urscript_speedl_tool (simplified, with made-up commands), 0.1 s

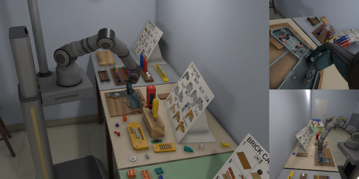R -38 873 1642, -2 100 -1, -21 0 98, 24, tips 13 21 104, 20 57 105, 6 57 105. Base. Camera 901, 0 46 89, 100 1 0

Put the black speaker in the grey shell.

speedl(in_tool([0.000, 0.000, 0.000, 0.00, 0.00, 0.00]), a=5)
rq_move(228)
set_thumb([0.002, -0.055, 0.013])
set_index([-0.002, 0.017, 0.001])
set_middle([0.002, 0.029, 0.005])
set_base([0.000, 0.000, 0.00])
